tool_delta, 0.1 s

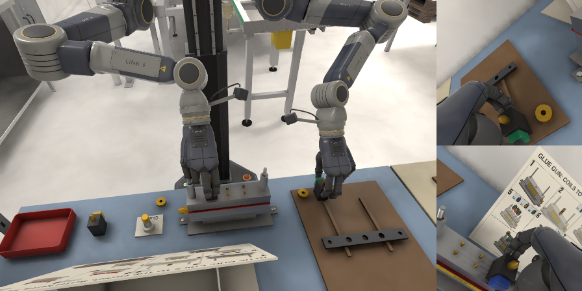R -41 484 394, 0 100 -1, 11 -1 -99, 53, tips 15 13 124, 24 80 125, 7 80 126, -10 40 66, -21 39 60. L 255 584 449, 0 100 -2, -10 1 99, 42, tips 16 -18 124, 24 -75 125, 7 -75 125, -10 -43 56, -22 -42 51. Base. Camera 1483, -3 69 72, 100 4 0

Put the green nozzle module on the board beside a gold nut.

R500500504500500500492t500504500i500495500m500494500r500500500l500500500 L500500499500500500504t500503500i500497500m500497500r500500500l501501501 B500500500
